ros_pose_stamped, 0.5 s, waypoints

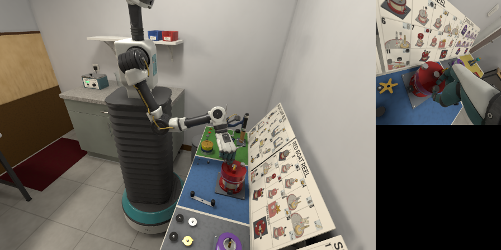R 482 -351 139, 0 0 -100, 42 -91 0, 13, tips 14 28 124, 15 67 126, 7 45 63, -10 43 56, -22 42 51. Base. Camera 334 -1015 712, -6 86 -51, 100 8 2
pose: {position: {x: 0.4825, y: -0.3511, z: 0.1385}, orientation: {x: -0.976, y: -0.216, z: 0.001, w: 0.001}}
gripper: {position: 0.0126}
thumb: {thumb_x: 0.0141, thumb_y: 0.0282, thumb_z: 0.1244}
index: {index_x: 0.0152, index_y: 0.0671, index_z: 0.1256}
middle: {middle_x: 0.0069, middle_y: 0.0446, middle_z: 0.0633}
ring: {ring_x: -0.0099, ring_y: 0.0428, ring_z: 0.0561}
little: {little_x: -0.0218, little_y: 0.0420, little_z: 0.0512}
base: {forward: 0.0000, left: 0.0000, turn_left: 0.000}

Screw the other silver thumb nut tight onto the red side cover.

pose: {position: {x: 0.4816, y: -0.3512, z: 0.1384}, orientation: {x: -0.745, y: -0.667, z: 0.001, w: 0.002}}
gripper: {position: 0.0129}
thumb: {thumb_x: 0.0151, thumb_y: 0.0270, thumb_z: 0.1243}
index: {index_x: 0.0153, index_y: 0.0664, index_z: 0.1256}
middle: {middle_x: 0.0068, middle_y: 0.0421, middle_z: 0.0724}
ring: {ring_x: -0.0098, ring_y: 0.0402, ring_z: 0.0651}
little: {little_x: -0.0207, little_y: 0.0394, little_z: 0.0583}
